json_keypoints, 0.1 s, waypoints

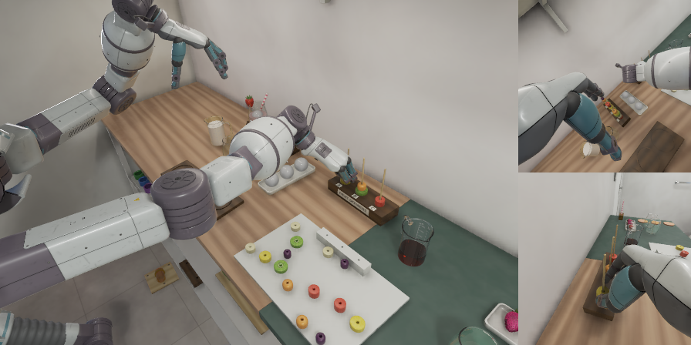R 1049 52 71, 46 12 -88, 24 -97 0, 17, tips 22 32 153, 23 85 155, 9 54 90. L 690 274 398, 0 0 -100, -100 0 0, 119, tips 21 14 152, 30 -130 154, 6 -130 154. Base. Camera 584 -700 756, 19 78 -60, 94 -32 -11
{"right": {"points": [994.5, 37.7, 176.3, 1045.0, 69.5, 70.6, 1053.9, 33.7, 70.5], "thumb": [21.8, 32.2, 153.4], "index": [22.7, 84.8, 154.9], "middle": [8.7, 54.2, 90.1]}, "left": {"points": [690.1, 273.7, 517.7, 620.4, 273.7, 397.8, 759.4, 273.7, 397.6], "thumb": [21.5, 13.7, 151.9], "index": [29.9, -129.6, 153.6], "middle": [5.8, -130.1, 154.5]}, "base": [0.0, 0.0, 0.000]}

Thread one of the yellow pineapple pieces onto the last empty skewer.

{"right": {"points": [994.6, 38.9, 190.7, 1043.4, 73.1, 84.4, 1053.9, 32.1, 84.5], "thumb": [21.0, 27.7, 153.3], "index": [22.2, 86.4, 155.2], "middle": [8.7, 54.3, 92.7]}, "left": {"points": [689.0, 273.7, 518.1, 619.5, 273.7, 398.1, 758.5, 273.7, 398.1]}, "base": [0.1, 0.1, 0.000]}
